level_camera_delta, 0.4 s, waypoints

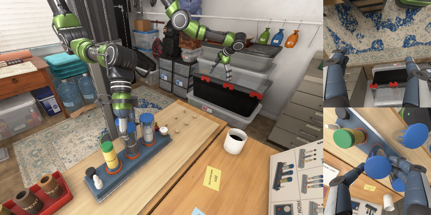R -118 363 369, 1 100 1, -3 -1 100, 47, tips 0 -32 145, 12 32 146, -12 32 146. L 389 413 940, 0 100 0, -55 0 84, 126, tips 0 75 145, 12 -74 147, -12 -74 147. Base. Camera 1383, 0 59 81, 100 1 0

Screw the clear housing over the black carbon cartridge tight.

R498500501500607501485t500522494i500481496m500482496 L500500501 B500500500
